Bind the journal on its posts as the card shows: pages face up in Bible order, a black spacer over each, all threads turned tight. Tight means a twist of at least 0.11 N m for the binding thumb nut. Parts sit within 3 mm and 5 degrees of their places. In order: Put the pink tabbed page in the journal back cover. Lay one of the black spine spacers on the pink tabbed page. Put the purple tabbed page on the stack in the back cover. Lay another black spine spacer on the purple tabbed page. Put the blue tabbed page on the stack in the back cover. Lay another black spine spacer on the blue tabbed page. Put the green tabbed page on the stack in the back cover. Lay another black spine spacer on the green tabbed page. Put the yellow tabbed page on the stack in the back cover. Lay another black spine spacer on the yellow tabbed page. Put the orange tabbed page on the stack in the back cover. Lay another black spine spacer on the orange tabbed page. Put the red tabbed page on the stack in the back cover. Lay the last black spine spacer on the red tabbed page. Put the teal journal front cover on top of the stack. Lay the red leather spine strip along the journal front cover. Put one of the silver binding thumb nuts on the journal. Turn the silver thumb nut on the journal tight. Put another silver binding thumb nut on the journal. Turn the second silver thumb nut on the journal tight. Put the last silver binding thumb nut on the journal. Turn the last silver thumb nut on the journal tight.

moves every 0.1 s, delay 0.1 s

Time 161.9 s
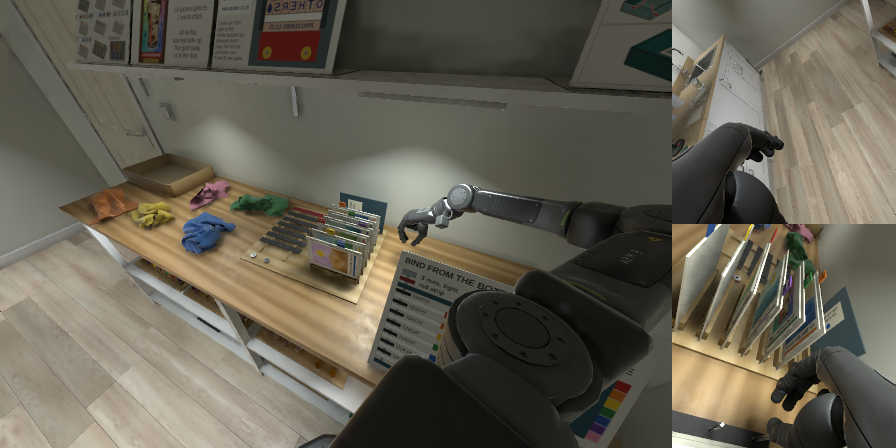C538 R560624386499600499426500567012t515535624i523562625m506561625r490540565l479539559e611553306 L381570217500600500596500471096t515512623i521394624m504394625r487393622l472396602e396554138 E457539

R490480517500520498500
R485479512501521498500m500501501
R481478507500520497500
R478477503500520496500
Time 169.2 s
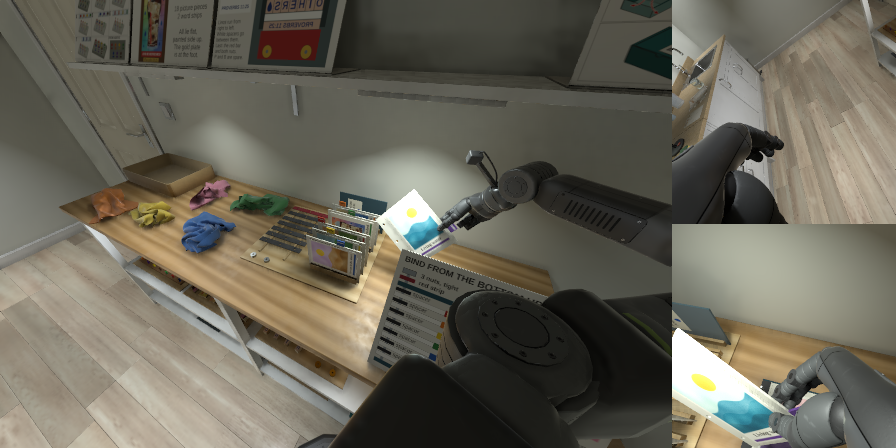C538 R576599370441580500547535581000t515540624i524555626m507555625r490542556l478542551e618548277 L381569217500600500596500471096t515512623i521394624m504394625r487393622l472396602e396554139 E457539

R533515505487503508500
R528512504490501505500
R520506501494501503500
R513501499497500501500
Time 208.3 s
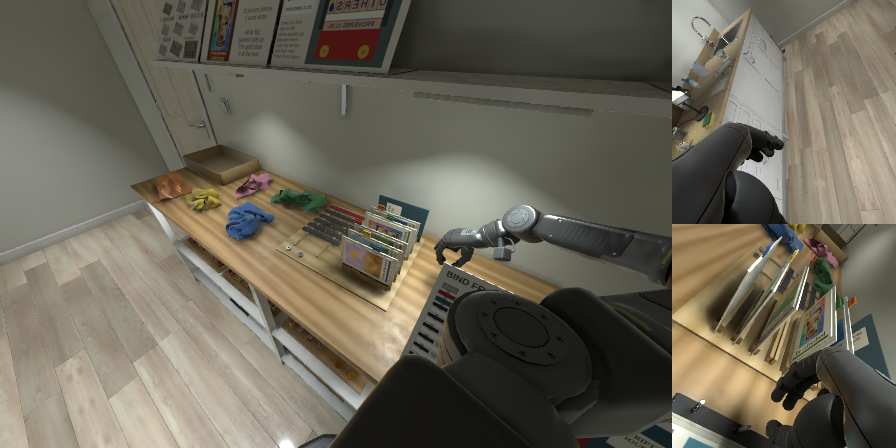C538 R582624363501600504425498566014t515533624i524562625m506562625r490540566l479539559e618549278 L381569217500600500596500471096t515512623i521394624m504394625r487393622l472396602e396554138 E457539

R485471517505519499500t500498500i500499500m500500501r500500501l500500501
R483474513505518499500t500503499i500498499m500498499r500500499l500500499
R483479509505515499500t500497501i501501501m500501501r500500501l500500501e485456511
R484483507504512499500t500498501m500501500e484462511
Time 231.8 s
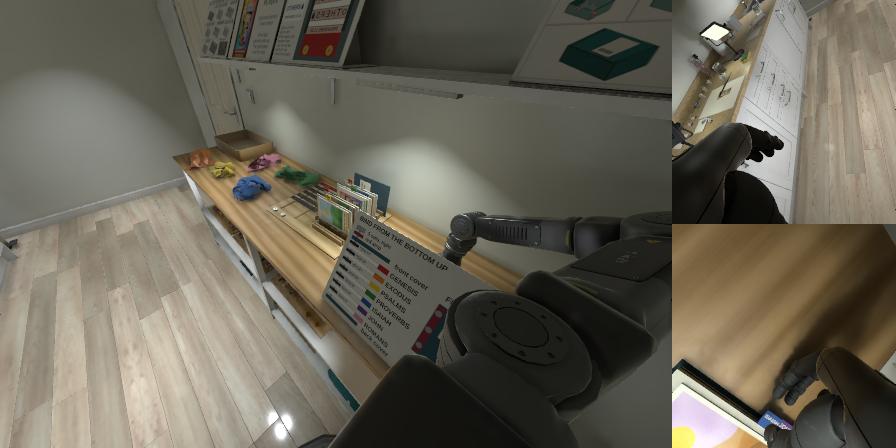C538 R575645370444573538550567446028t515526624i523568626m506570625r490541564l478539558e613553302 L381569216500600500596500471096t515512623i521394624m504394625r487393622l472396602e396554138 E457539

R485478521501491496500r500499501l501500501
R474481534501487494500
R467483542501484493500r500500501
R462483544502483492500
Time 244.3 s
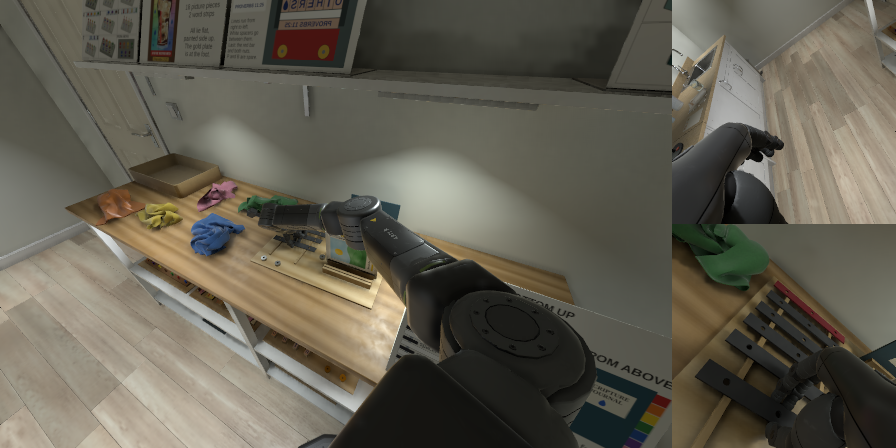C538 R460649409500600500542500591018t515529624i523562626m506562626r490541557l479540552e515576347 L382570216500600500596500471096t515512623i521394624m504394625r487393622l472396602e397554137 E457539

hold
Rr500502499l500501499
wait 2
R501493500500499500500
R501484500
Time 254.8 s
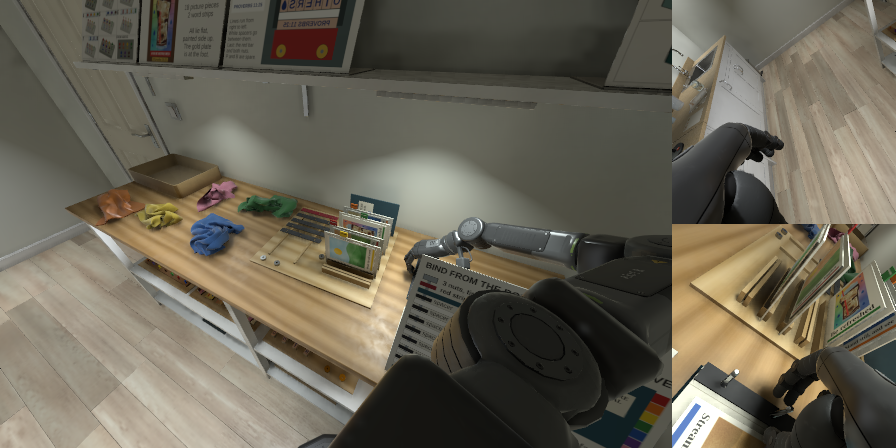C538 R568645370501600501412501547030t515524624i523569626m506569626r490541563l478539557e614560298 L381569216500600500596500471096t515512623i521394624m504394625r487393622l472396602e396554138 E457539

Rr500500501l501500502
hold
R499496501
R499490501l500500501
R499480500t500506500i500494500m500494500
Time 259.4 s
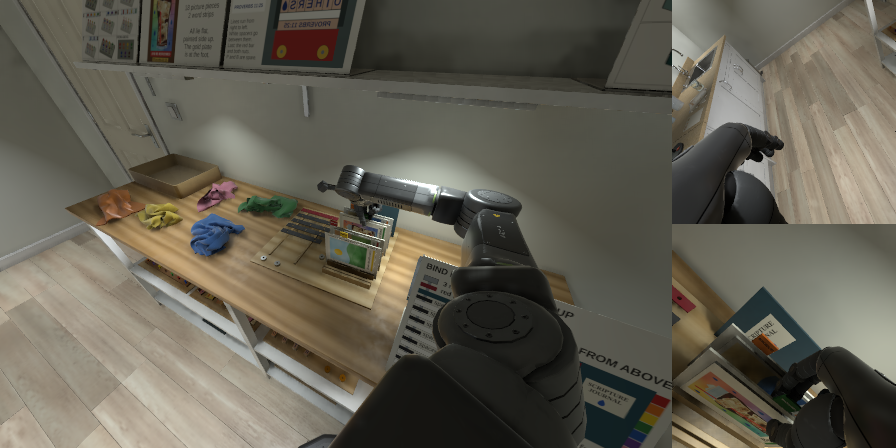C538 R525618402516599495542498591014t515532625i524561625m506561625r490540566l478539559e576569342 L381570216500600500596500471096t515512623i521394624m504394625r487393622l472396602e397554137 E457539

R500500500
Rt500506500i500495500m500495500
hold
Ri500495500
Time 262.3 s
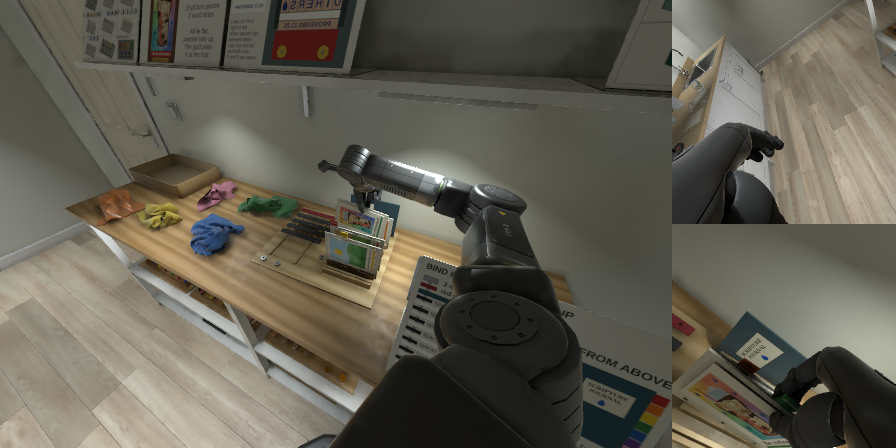C538 R522605403502600497548502588000t515540624i523555626m507555625r490543556l478542551e576567342 L381570216500600500596500471096t515512623i521394624m504394625r487393622l472396602e397554137 E457539

R486495507502508519500
R487496508501508519500
R488496509500508518500
R489495510499509518500
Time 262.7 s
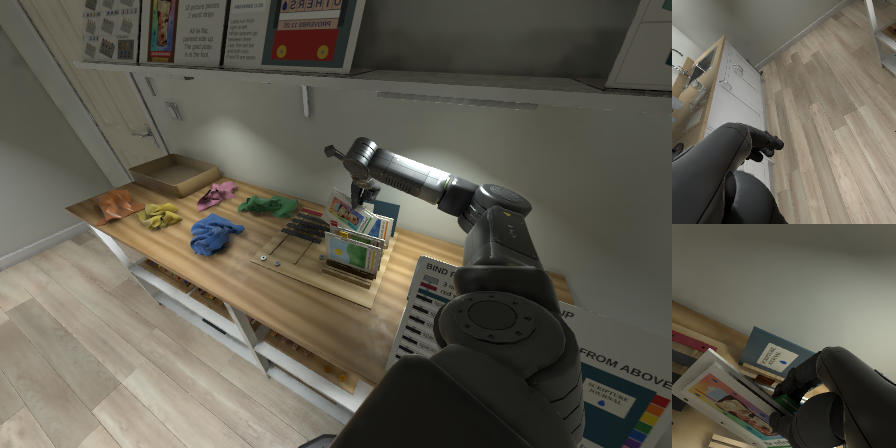C538 R516604406477597500555514582000t515540624i523555626m507555625r490543556l478542551e578566341 L381570216500600500596500471096t515512623i521394624m504394625r487393622l472396602e397554137 E457539

R489495510498509518500e501497500
R489494511497508518500
R490494512496508518500
R490495513496508518500
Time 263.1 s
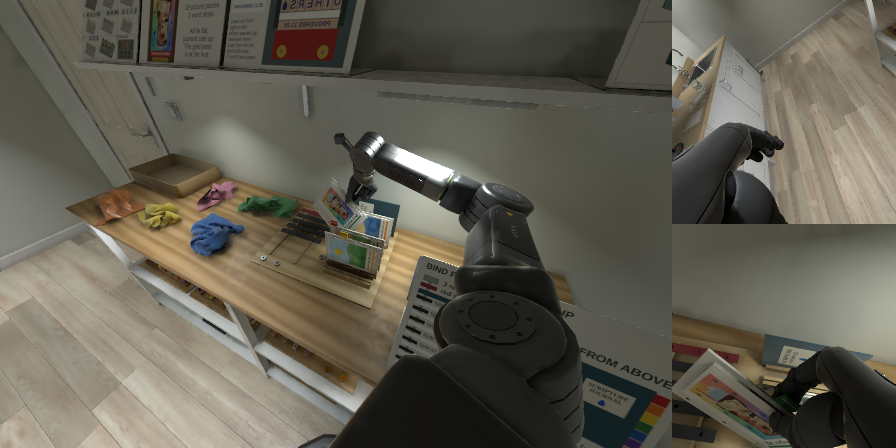C538 R511601410453589501559530575000t515540624i523555626m507555625r490543556l478542551e578566341 L381569216500600500596500471096t515512623i521394624m504394625r487393622l472396602e397554137 E457539

R491495514495508518500
R492494513494508517500
R492494512494508517500
R492495510493507517500
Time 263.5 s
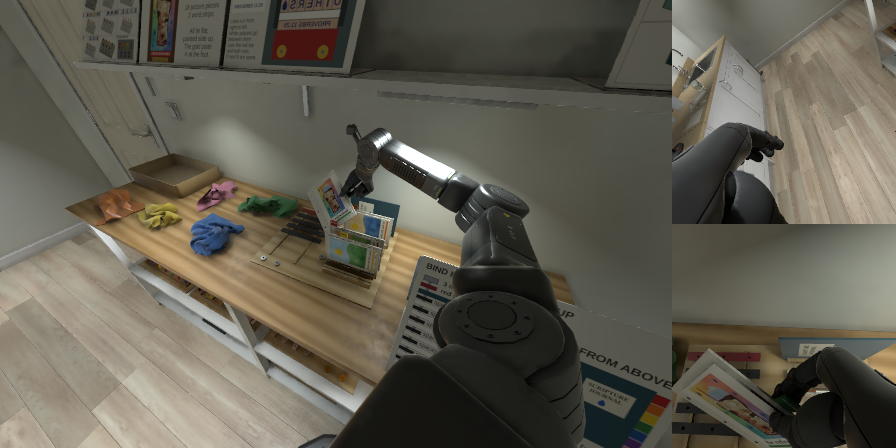C538 R506599416433574501557550565000t515540624i523555626m507555625r490543556l478542551e577567341 L381569216500600500596500471096t515512623i521394624m504394625r487393622l472396602e397554137 E457539

R494495509493507517500
R495494506492507517500
R496494503492507517500
R497495500491507517500
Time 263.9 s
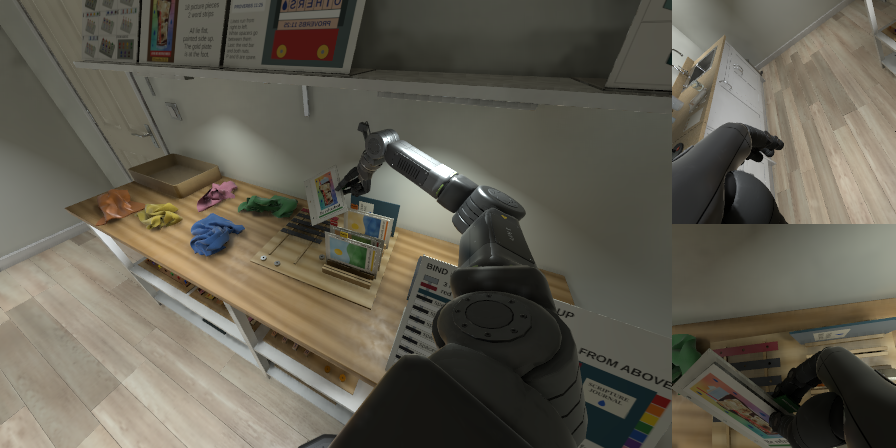C539 R503596419418557501549570553000t515540624i524555626m507555625r490543556l478542551e576568342 L381569216500600500596500471096t515512623i521394624m504394625r487393622l472396602e397554137 E457539

R499495497490507516500
R500495494490506516500
R501495491490506516500
R501495488489505515500
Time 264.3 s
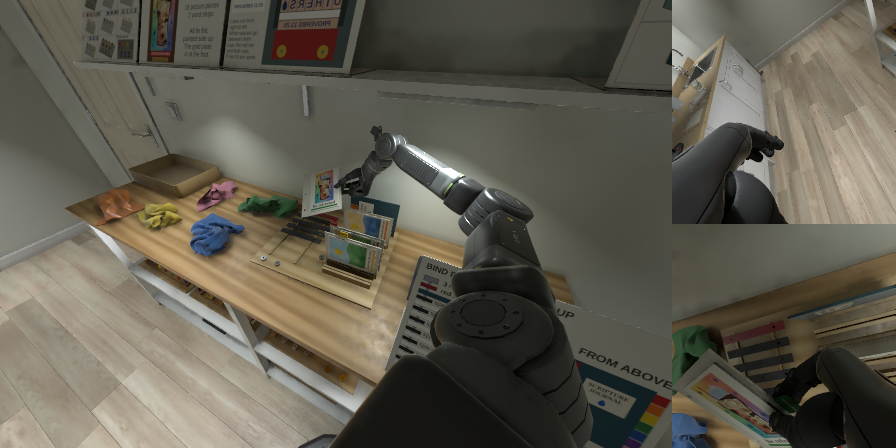C539 R503594417407537503535585538000t515540624i524555626m507555625r490543556l478542551e579568340 L381569216500600500596500471096t515512623i521394624m504394625r487393622l472396602e397554137 E457539

R502494487489504514500
R500493488490504513500
R498492491492503510500
R496491495495502507500
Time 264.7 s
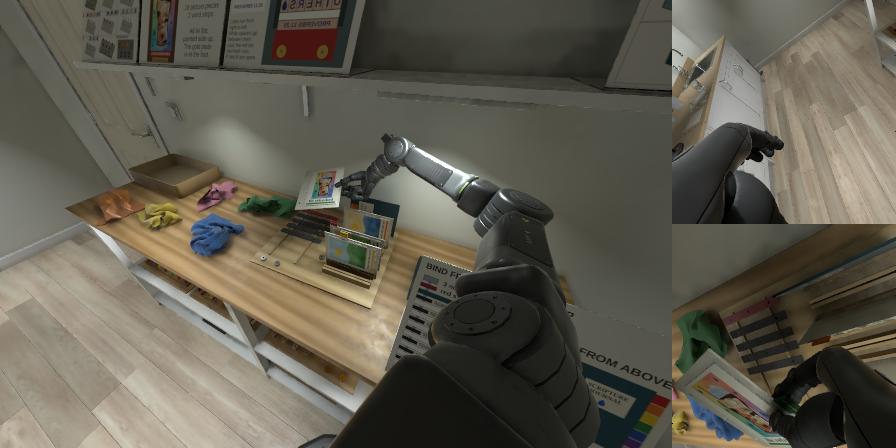C538 R503591413402519506520595523000t515540624i524555626m507555625r490543556l478542551e584567337 L381569216500600500596500471096t515512623i521394624m504394625r487393622l472396602e397554137 E457539

R495492498497501504500
R496495500
hold
R499499500
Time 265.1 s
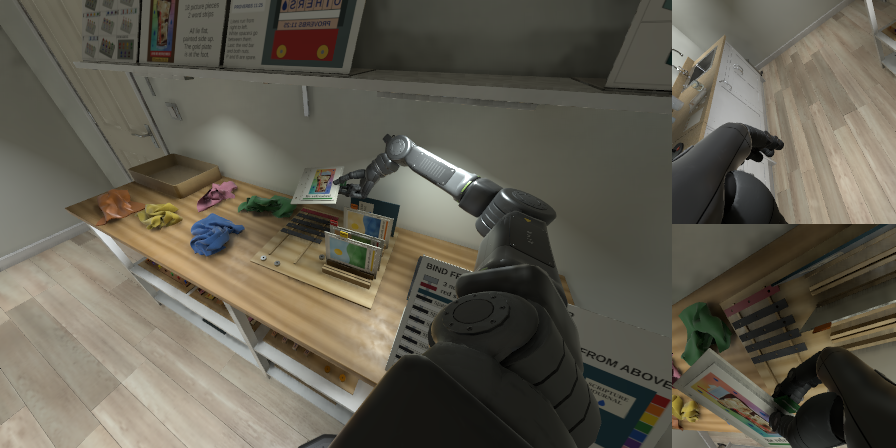C538 R502589412401515506515597519000t515540624i524555626m507555625r490543556l478542551e585566336 L381569216500600500596500471096t515512623i521394624m504394625r487393622l472396602e397554137 E457539

hold
hold
B498499500
B493497500
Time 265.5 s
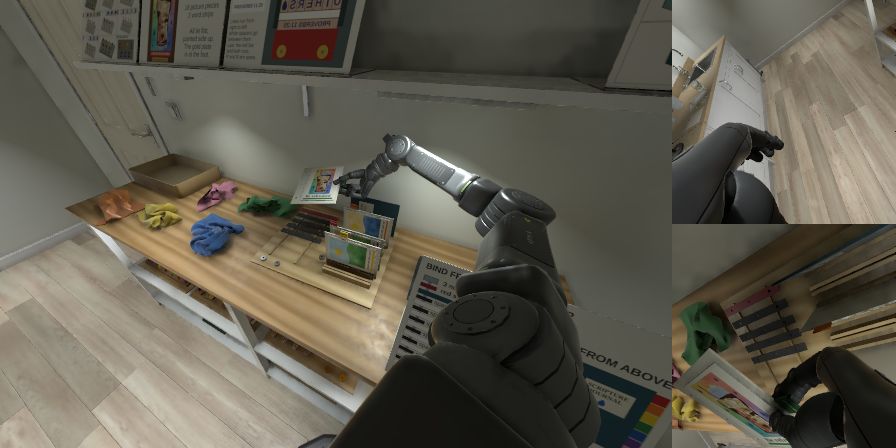C538 R502589412401515506516597519000t515540624i524555626m507555625r490543556l478542551e585566336 L381569216500600500596500471096t515512623i521394624m504394625r487393622l472396602e397554137 E457539

B486495500
B478492500
B470489500
B463487500
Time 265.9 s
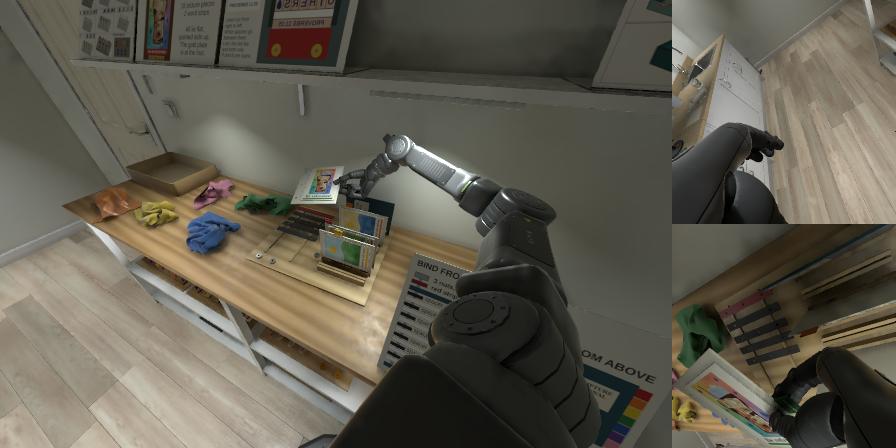C539 R502589412401515506516597519000t515540624i524555626m507555625r490543556l478542551e585566336 L382570216500600500596500471096t515512623i521394624m504394625r487393622l472396602e397554137 E457539

B457485500
B452483500
B448481500
B445480500
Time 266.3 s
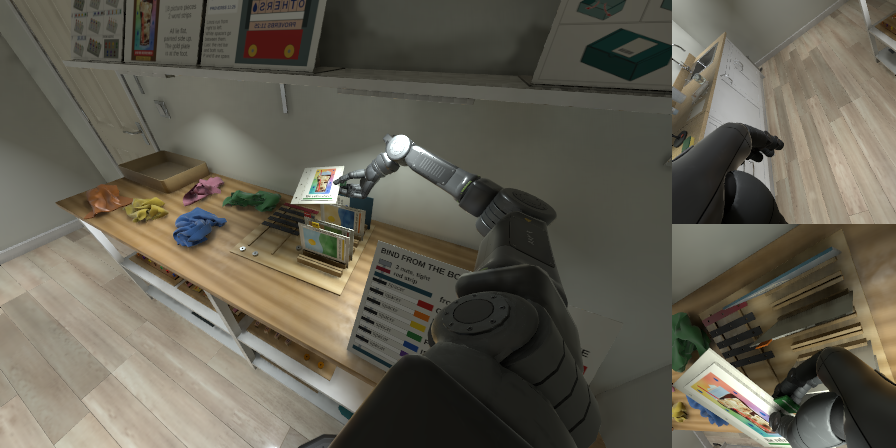C539 R502589412401515506516597519000t515540624i524555626m507555625r490543556l478542551e583566338 L382570216500600500596500471096t515512623i521394624m504394625r487393622l472396602e394554138 E457539

B442479500
R500499499 B440478500
B439478500
B440479500
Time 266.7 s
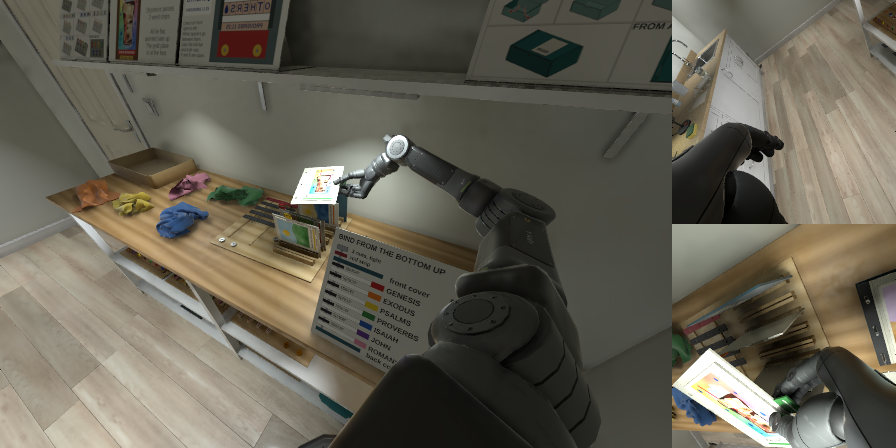C538 R501589412401515506515597519000t515540624i524555626m507555625r490543556l478542551e585566336 L381569216500600500596500471096t515512623i521394624m504394625r487393622l472396602e396554137 E457539

B440479500
B443479500
B446480500
B450482500
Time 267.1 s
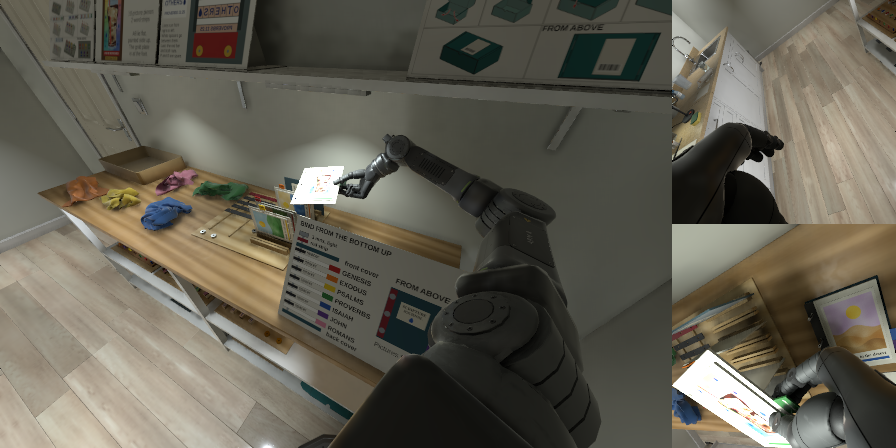C538 R501588412401514506515597520000t515540624i523555626m507555625r490543556l478542551e582566338 L381569216500600500596500471096t515512623i521394624m504394625r487393622l472396602e393554139 E457539

B455484500
B461486500
B468489500
B474491500
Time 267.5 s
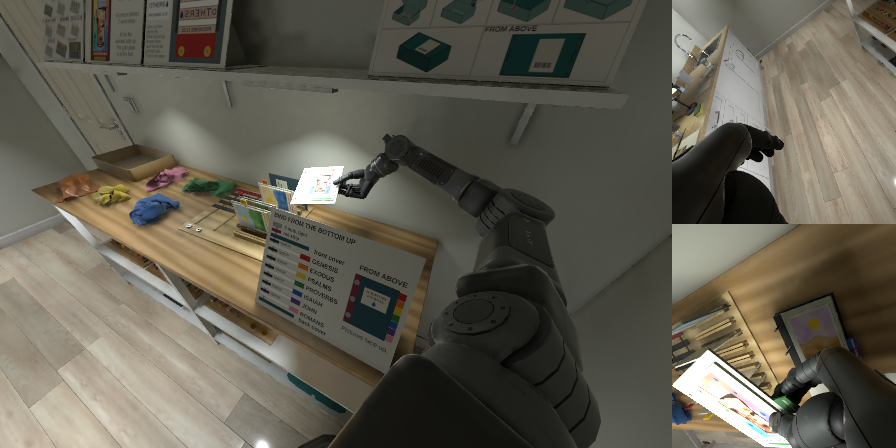C538 R501589412401514506515597520000t515540624i524555626m507555625r490543556l478542551e582566338 L381569216499600500596501471096t515512623i521394624m504394625r487393622l472396602e394554139 E457539

B481493500
B489496500
hold
hold
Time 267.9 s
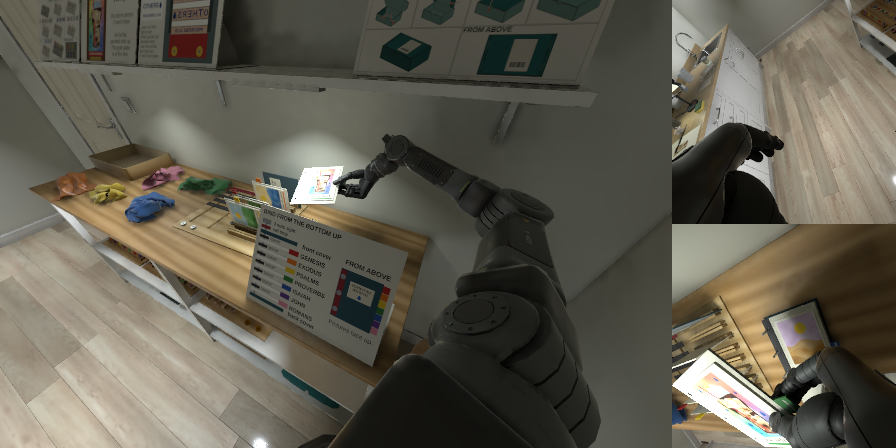C538 R501589412401514506515597519000t515540624i524555626m507555625r490543556l478542551e583567337 L381569217499600500596501471096t515512623i521394624m504394625r487393622l472396602e395554138 E457539

R498504498 B500500500
R502509494499501499500
R507518492497504498500
R509525492494507495500
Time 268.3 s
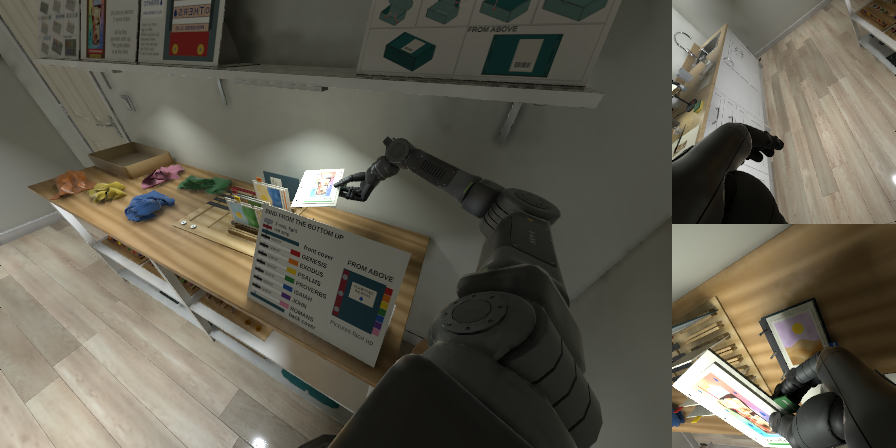C539 R503593410402516508517597517000t515540624i523555626m507555625r490543556l478542551e587565335 L382570216500600500596500471096t515512623i521394624m504394625r487393622l472396602e397554137 E457539

R510533493491509493500i498490496m498491497
R510537495490510492500
R509540492489511492500
R508539488489511492500
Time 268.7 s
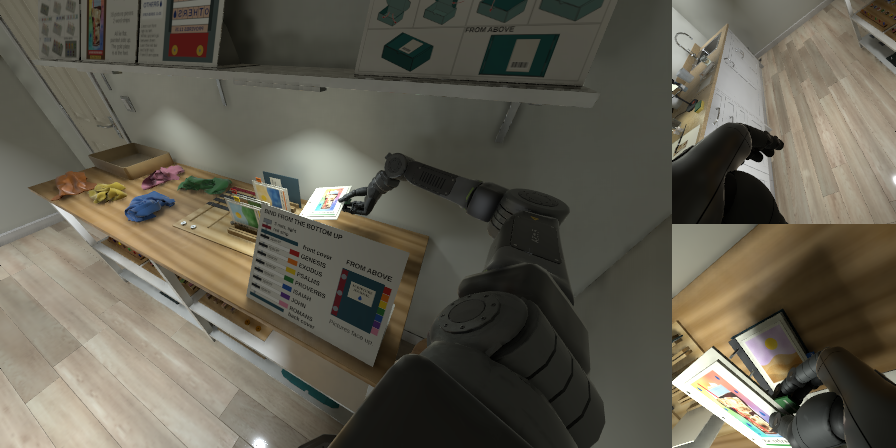C538 R506606409405526517527596504000t515540624i524555626m505555625r490543556l478542551e588565334 L381569216500600500596500471096t515512623i521394624m504394625r487393622l472396602e397554137 E457539

R506533481488510492500
R504528477489509492500t501519492m500493496
R497524483492506494500
R490522492495504497500
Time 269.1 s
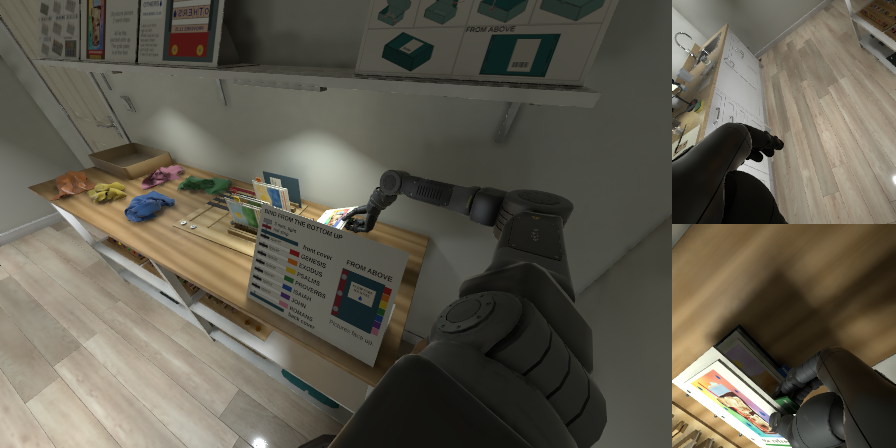C538 R509620401411539525536592485000t515540624i524555626m505555625r490543556l478542551e590564333 L381569216500600500596500471096t515512623i521394624m504394625r487393622l472396602e397554137 E457539

R488517499497502499500
R491510502
hold
hold
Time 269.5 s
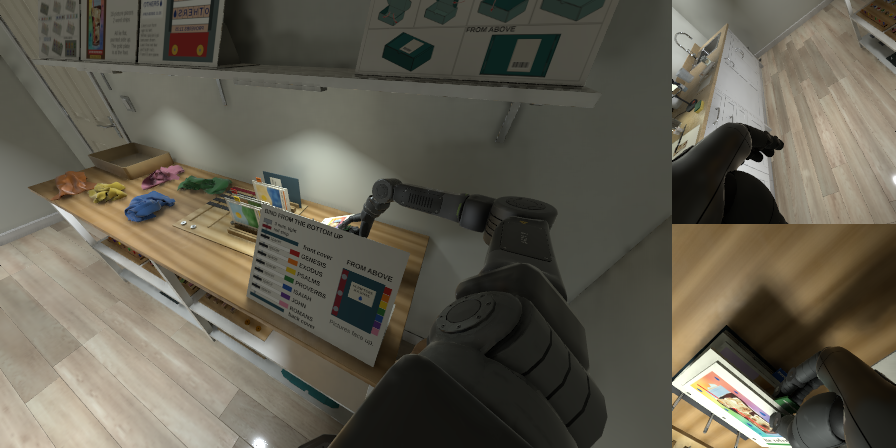C539 R505626401413541525537591481000t515540624i524555626m505555625r490543556l478542551e587568334 L381569216500600500596500471096t515512623i521394624m504394625r487393622l472396602e397554137 E457539

R500499500
hold
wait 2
R498499500501500501500
R498500500502500503500
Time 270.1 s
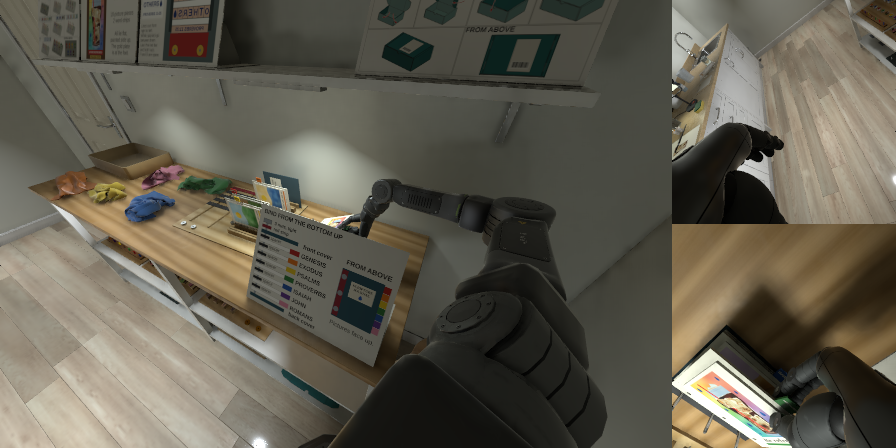C538 R505626401413541525537591481000t515540624i524555626m505555625r490543556l478542551e587569335 L381569216500600500596500471096t515512623i521394624m504394625r487393622l472396602e397554137 E457539

R497500500505500508500
R495502501507501511500
R490506504507501512500
R485511507507500512500
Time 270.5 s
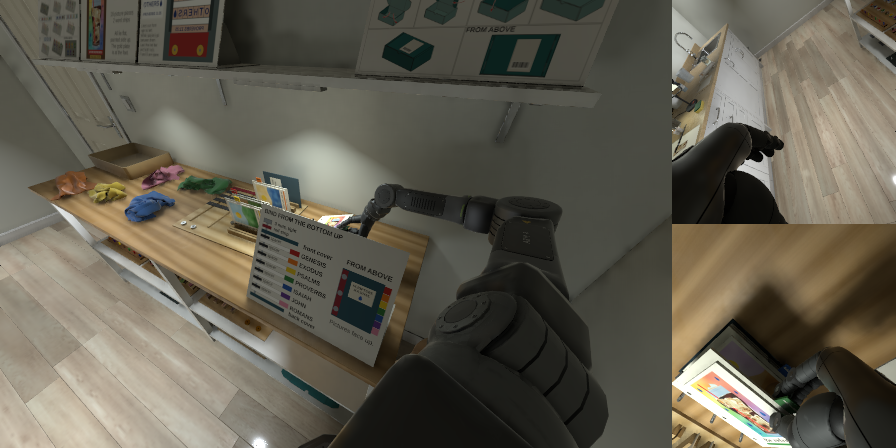C538 R504626401409532528529595486000t515540624i524555626m505555625r490543556l478542551e589567333 L381569216500600500596500471096t515512623i521394624m504394625r487393622l472396602e397554137 E457539

R481515509506500511500
R482517509505501509500
R488516506504501506500
R494514502502500504500
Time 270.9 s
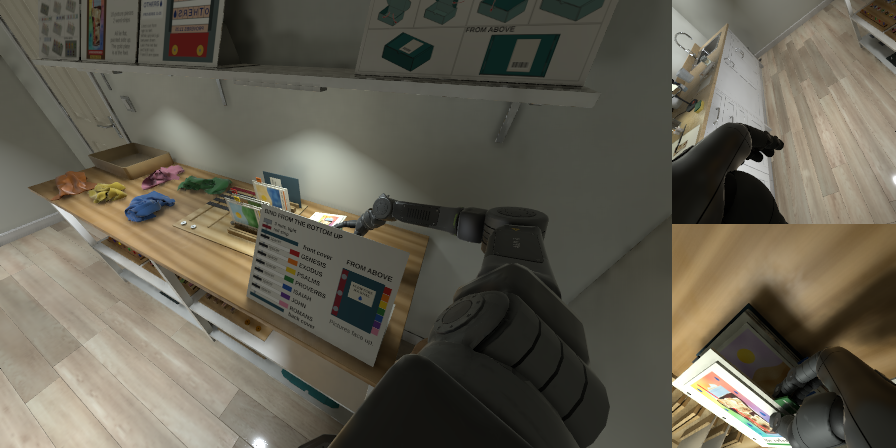C538 R497631404406515530514599494000t515540624i524555626m505555625r490543556l478542551e586574334 L381569216500600500596500471096t515512623i521394624m504394625r487393622l472396602e397554137 E457539

R498510500
R499508500
R500505500
R501503499
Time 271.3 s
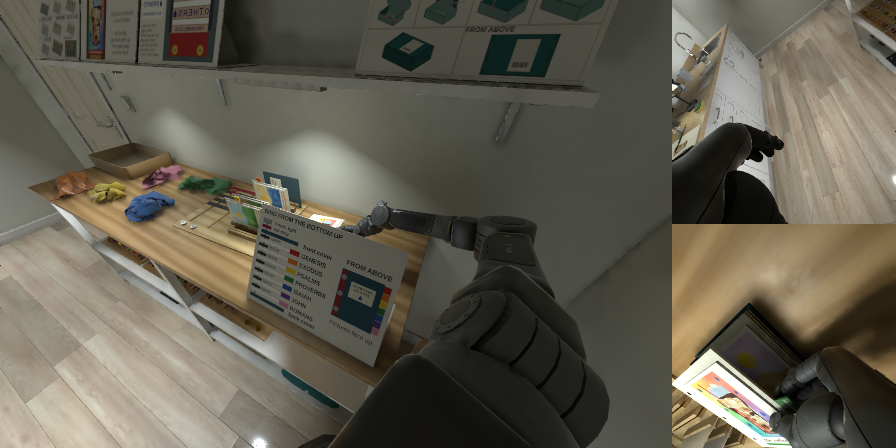C538 R496636405405511531511599496000t515540624i524555626m505555625r490543556l478542551e584579334 L381569216500600500596500471096t515512623i521394624m504394625r487393622l472396602e397554137 E457539

R501502499
R502501499
R502501499
R502500499t501518493i498489496
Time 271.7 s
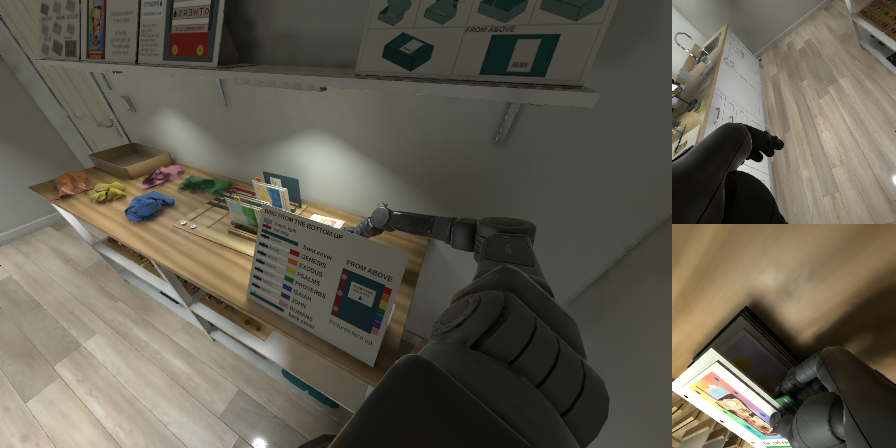C538 R497637405405511531511599496000t515540624i524555626m505555625r490543556l478542551e585579333 L381569216500600500596500471096t515512623i521394624m504394625r487393622l472396602e397554137 E457539

R500501499
R500502500
R500504500
R499503500
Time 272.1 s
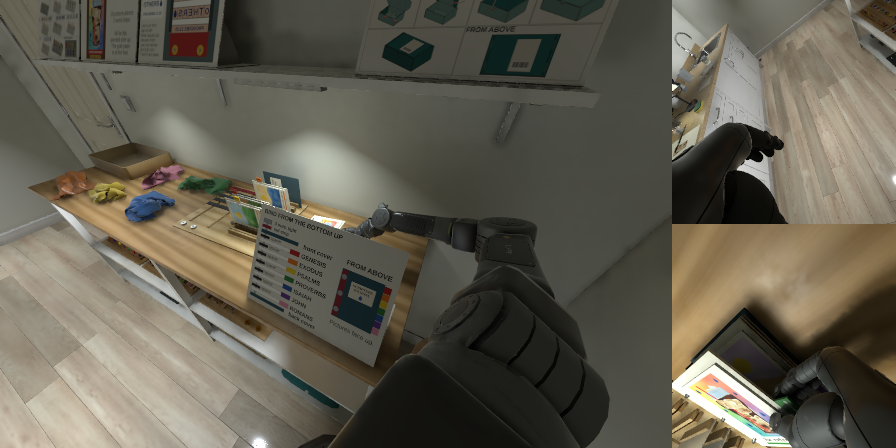C538 R497638405405511531511599496000t515540624i524555626m505555625r490543556l478542551e585579333 L381569216500600500596500471096t515512623i521394624m504394625r487393622l472396602e397554137 E457539

hold
R499500500
hold
hold
R500501500499500501500
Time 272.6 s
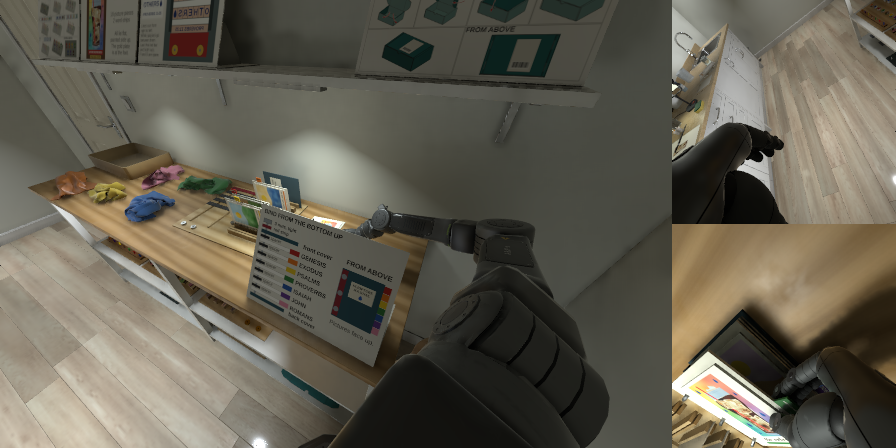C538 R497639405405511531511599496000t515540624i524555626m505555625r490543556l478542551e585580333 L381569216500600500596500471096t515512623i521394624m504394625r487393622l472396602e397554137 E457539

R499502500497500500500
R498502501496500498500
R498501501496500495500
R498500501497500494500
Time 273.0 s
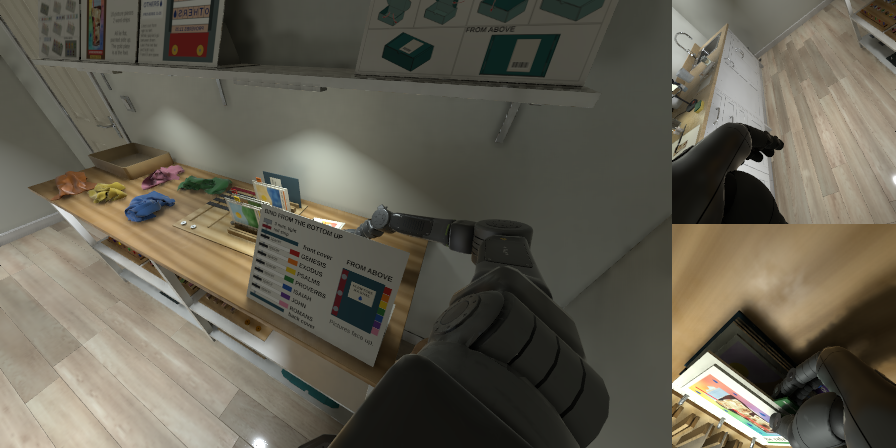C538 R497640405406513530511599493000t514540624i524555626m505555625r490543556l478542551e584581334 L381569216500600500596500471096t515512623i521394624m504394625r487393622l472396602e397554137 E457539

R498499501497500494500
R498499501497500495500
R498499501498500495500
hold
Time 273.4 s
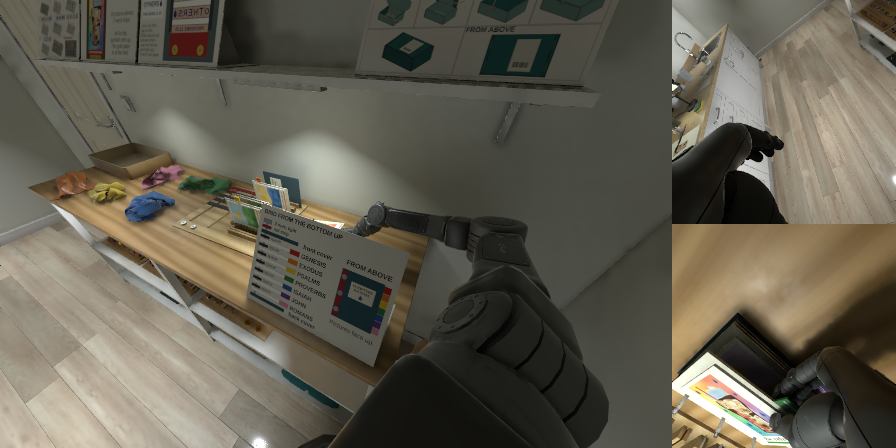C538 R496640405407522529519597488000t514540624i524555626m505555625r490543556l478542551e582580335 L381569216500600500596500471096t515512623i521394624m504394625r487393622l472396602e397554137 E457539

R499499500
hold
hold
hold
R499500500499500498500t500510497i499495498m500496498
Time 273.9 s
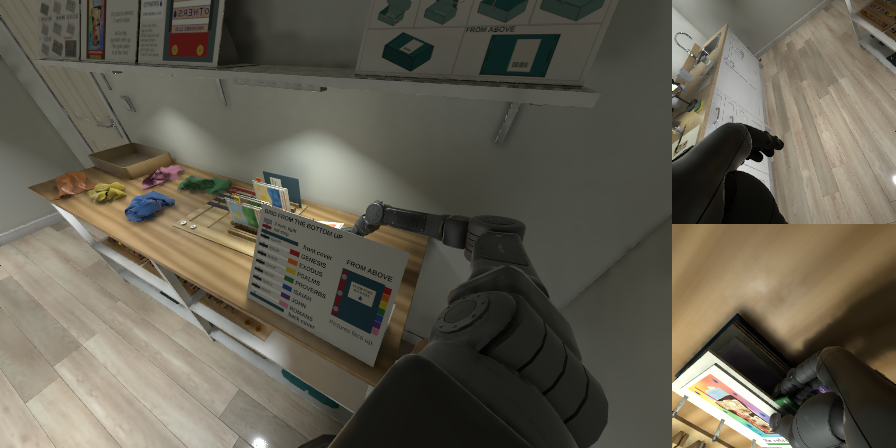C538 R496640405407524529522597487000t514540624i524555626m505555625r490543556l478542551e581580336 L381569216500600500596500471096t515512623i521394624m504394625r487393622l472396602e397554137 E457539

R499500500497500496500t500501500i500499500m500499500
R500501500495500492500t500499500i500501500m500501500
R500502499494500488500t500499500i500502500m500502500
R500502500493500484500t500498499i500502499m500502499
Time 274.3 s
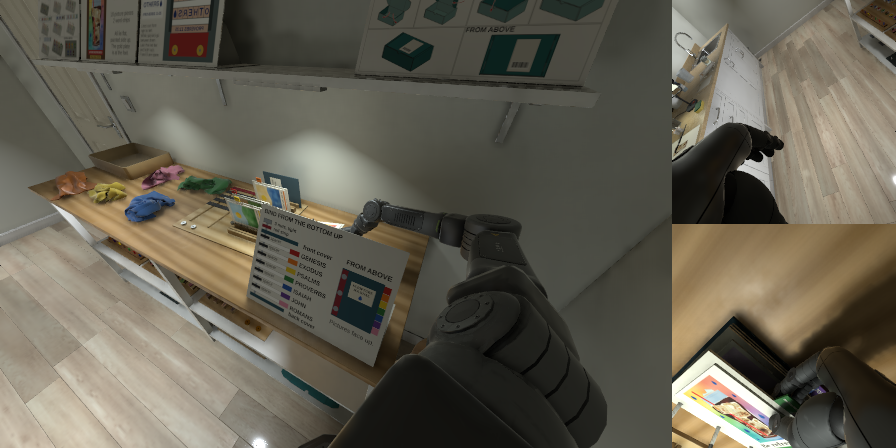C538 R496641405410533528529594483004t514538625i524556626m505557626r490543556l478542551e580580337 L381569216500600500596500471096t515512623i521394624m504394625r487393622l472396602e397554137 E457539

R500502500491500482500t500497500i500503500m500503500
R501501500491500482500t500495500i500505500m500505500r500498504l500498503
R502500499491501483500l500499503
R504500498492501484500m501503500r500498507l500499503
